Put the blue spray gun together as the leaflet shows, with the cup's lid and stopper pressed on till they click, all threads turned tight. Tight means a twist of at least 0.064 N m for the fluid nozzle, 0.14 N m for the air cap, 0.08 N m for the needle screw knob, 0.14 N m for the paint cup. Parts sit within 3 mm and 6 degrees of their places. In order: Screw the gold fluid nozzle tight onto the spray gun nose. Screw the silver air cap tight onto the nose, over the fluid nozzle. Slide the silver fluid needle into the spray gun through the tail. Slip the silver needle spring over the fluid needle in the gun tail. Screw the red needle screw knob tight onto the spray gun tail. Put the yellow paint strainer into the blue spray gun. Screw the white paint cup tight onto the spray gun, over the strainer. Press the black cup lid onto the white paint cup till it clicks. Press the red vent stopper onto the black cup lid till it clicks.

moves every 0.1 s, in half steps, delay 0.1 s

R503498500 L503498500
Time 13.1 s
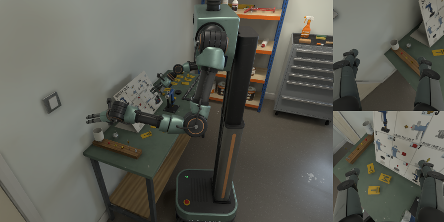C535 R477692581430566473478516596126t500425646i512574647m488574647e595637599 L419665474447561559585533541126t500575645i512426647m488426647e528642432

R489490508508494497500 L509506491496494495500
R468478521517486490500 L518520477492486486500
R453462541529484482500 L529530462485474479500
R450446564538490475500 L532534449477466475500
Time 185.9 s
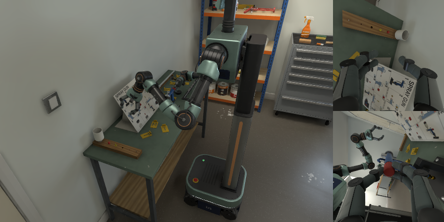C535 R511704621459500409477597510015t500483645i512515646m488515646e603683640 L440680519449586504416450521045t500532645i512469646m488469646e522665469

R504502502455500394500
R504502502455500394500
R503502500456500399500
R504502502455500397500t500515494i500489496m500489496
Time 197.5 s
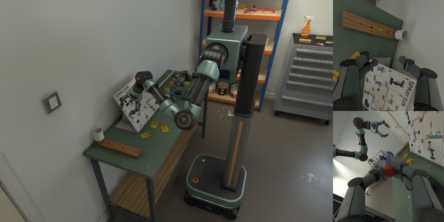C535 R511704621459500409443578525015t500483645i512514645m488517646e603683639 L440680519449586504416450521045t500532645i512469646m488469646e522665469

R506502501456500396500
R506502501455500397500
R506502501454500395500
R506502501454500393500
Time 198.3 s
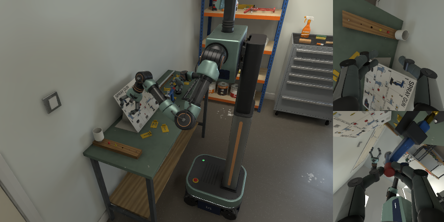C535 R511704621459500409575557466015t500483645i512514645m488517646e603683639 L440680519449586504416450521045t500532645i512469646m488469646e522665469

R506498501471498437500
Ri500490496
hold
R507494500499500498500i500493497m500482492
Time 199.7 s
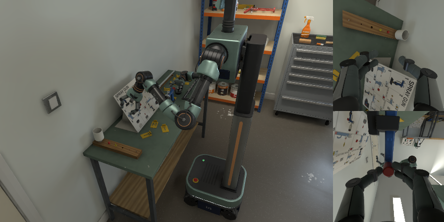C535 R511704621459500409591510460024t500478645i512516645m488522646e603683640 L440680519449586504416450521045t500532645i512469646m488469646e522665469

Rt500497500i500508501m500502500
Ri500503500
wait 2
R502498499503500508500
R502498499517500537500
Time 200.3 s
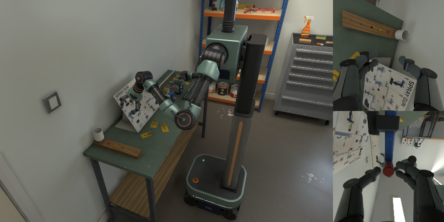C535 R511704621459500409591510460033t500474645i512524646m488524646e603683640 L440680519449586504416450521045t500532645i512469646m488469646e522665469

R503498500532500571500
R503498500539500591500
R503498500539500595500t500504500i500497500m500496500
R502498499541500594500t500511500i500489500m500489500
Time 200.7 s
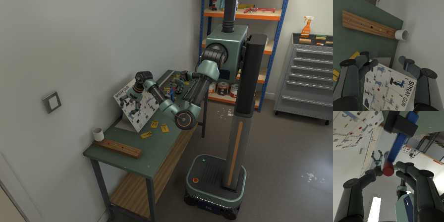C535 R511704621459500409577554466033t500474645i512524646m488524646e603683640 L440680519449586504416450521045t500532645i512469646m488469646e522665469

R503498500542500595500t500506500i500496500m500496500
R503498500542500595500t500505498i500496499m500496499
R504498499538500589500t500511495i500494497m500493497
R504498499524500557500t500519492i500488496m500487495
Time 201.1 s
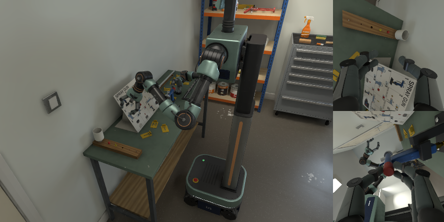C535 R511704621459500409524596490021t500480646i512518646m488518646e603683640 L440680519449586504416450521045t500532645i512469646m488469646e522665469

R504500499509500523500t500519492i500488496m500487495
Rt500518492i500487496m500487495
Rt500518492
R503500500497500492500
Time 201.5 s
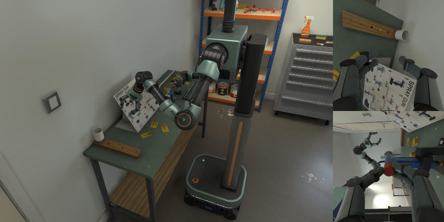C535 R511704621459500409499600500015t500483644i512515645m488515645e603683639 L440680519449586504416450521045t500532645i512469646m488469646e522665469

R503500500485500462500t500519492m500488496
R503500500469500426500
R503500500460500408500
R503502500458500405500
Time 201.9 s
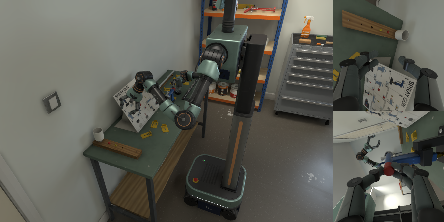C535 R511704621459500409524597489016t500482644i512514645m488516646e603683640 L440680519449586504416450521045t500532645i512469646m488469646e522665469

R506500498458498405500i500492497m500484494
R509498499457500403500
R510494497457500403500t500519491i500496498m500480492
R509494499460500411500
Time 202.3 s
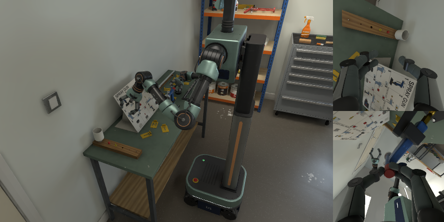C535 R510705622459500409577554466012t500484644i512508644m488518646e603683640 L440680519450586504416450521045t500532645i512469646m488469646e522665469

R509492499472498441500t500519492i500500499m500477491
R507490500488498477500i500502501
hold
Ri500504502m500476490
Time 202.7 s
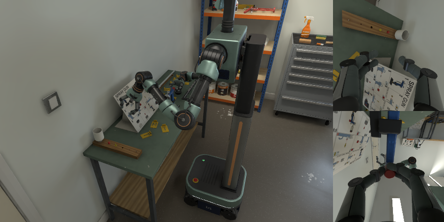C535 R510705622459501409591511459010t500485644i512504642m488519647e603683639 L440680519450586504416450521045t500532645i512469646m488469646e522665469

Rt500514494i500503501m500481493 L503498498502498499500t500497500i500504500m500503500
R504494499499500498500t500505498i500501500m500494498 L493506493508486497500t500489500i500512500m500511500
R503496500t500499500m500501500 L481516487514472495500
R501496502t500498500i500503500m500502500 L471528481521458492500t500489500i500511500m500511500
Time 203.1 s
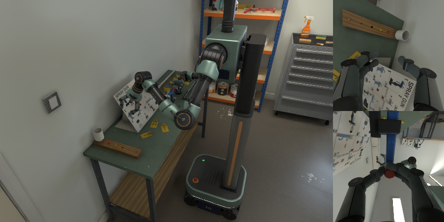C535 R510706622459501409591510459010t500485644i512504642m488520647e603683639 L439680519450587504415451517039t500528645i512473646m488472646e522665469

R501496502499500498500t500497500i500504500m500503500 L469536478526448488500t500498500i500502500m500502500
Rt500496500i500506501m500504500 L468540479529442489500t500490497i500508498m500508498
R504496502t500493501i500517503m500505500 L467546482529436492500t500499500i500501500m500501500
R511496519i500522504 L467550482527436493500t500491497i500508498m500507498
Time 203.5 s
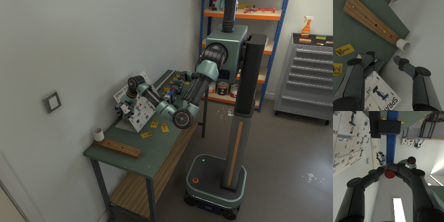C535 R510706622459501409591509459016t500481644i512506642m488523647e602683640 L432688515456590503412458478020t500519644i512482646m488481646e519665472

R521496539500500503500i500524504m500500499 L465552483526434491500t500501502i500499501m500500501
R525498551502500503500t500497500i500512502 L465548483526436488500t500495499i500504499m500504499
R523500552507498500500i500501501m500498500 L464546484525438487500t500504502i500497501m500499501
R519508546524498500500 L465542483525438484500i500498501m500499501
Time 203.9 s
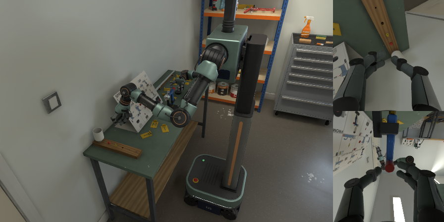C535 R514705628459501409591510459034t500476645i512528646m488525646e604681645 L425699511462593501431473432012t500514644i512486646m488485646e516667479

R515514538544496500500i500496500 L469540481527438480500
R512516533559494499500 L474536482527442480500
R506514532566494502500 L480534483526446478500
R500510534570494504500 L486542488521456482500
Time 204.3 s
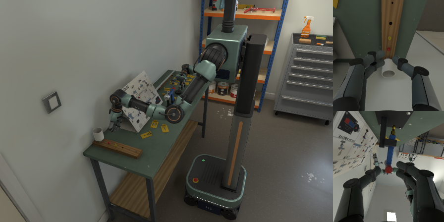C535 R517709637462526411592520466034t500474645i512525647m488525647e608678652 L418708508475597505465496406016t500517645i512484647m488484646e509664484

R497504540571494505500 L491550491513470488500
R493494545570496508500 L496550495506486495500
R492484550570498511500 L500542497
R492472553567498511500 L504524499
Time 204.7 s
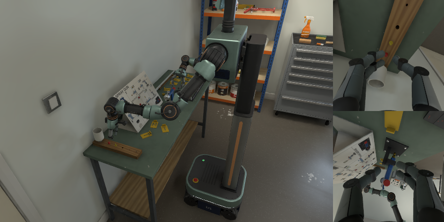C535 R516711646463565434592536484033t500474645i512525647m488524647e611677655 L415719506483598511488509401016t500517645i512484647m488484646e504662488

R494462559567500511500 L504508499500500500500
R495452568569502509500
R501448576567502503500
R512450588560504491500
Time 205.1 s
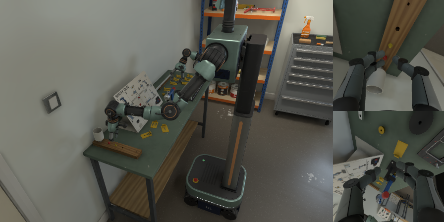C535 R514704660458586472589545505033t500474645i512525647m488524647e613675657 L415722506483598512489510401016t500517645i512484647m488484646e505662488

R523458600550504481500
R521458604540504483500
R514452601536502491500
R508442589534502500500
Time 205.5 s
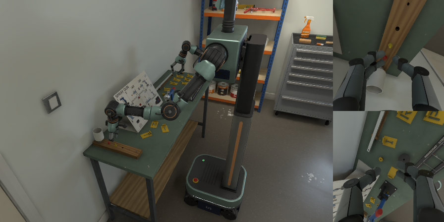C535 R517695680466594507593532518033t500474645i512525647m488524647e609672663 L415722506483598512489510401016t500517645i512484647m488484646e505663488

R502438570535502507500
R499444546529502509500
R501456529523502508500
R501474514
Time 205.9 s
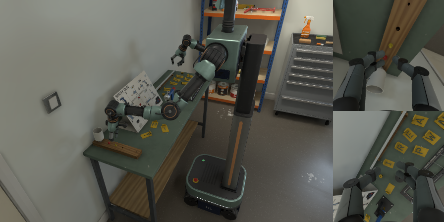C535 R517683696464589529592530524033t500474645i512525647m488524647e609666671 L415722506483598512489510401016t500517645i512484647m488484646e505663488

R502492503506500501500
R503498500
hold
L503500500
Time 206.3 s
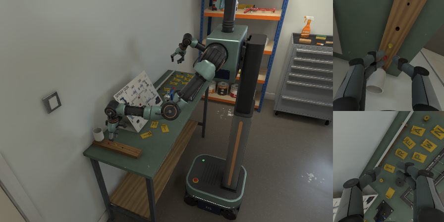C535 R517680698463586534592529526033t500474645i512525647m488524647e610666672 L415722506483598512489510401016t500517645i512484647m488484646e505663488

L503518500
L501538502
R502500499 L501544502
L500542500
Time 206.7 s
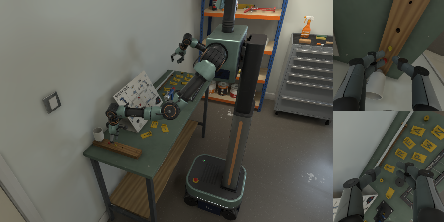C535 R517680698463586534592529526033t500474645i512525647m488524647e610666672 L415727506483598512489510401016t500517645i512484647m488484646e504663490

L502536499
L503524500
L503512500
hold
